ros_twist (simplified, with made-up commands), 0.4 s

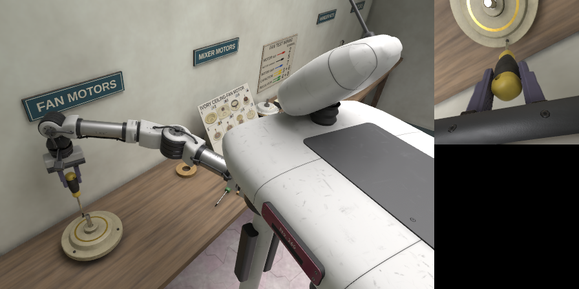R 665 532 229, 0 -1 -100, -12 99 -1, 33. Base. Camera -200 433 919, 73 -38 -57, -43 -90 5

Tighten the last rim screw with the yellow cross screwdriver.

twist: {linear: {x: 0.000, y: -0.001, z: -0.016}, angular: {x: 0.00, y: -0.01, z: -1.21}}
gripper: {position: 0.024}
cmd_vel: {linear: {x: 0.000, y: 0.000}, angular: {z: 0.000}}
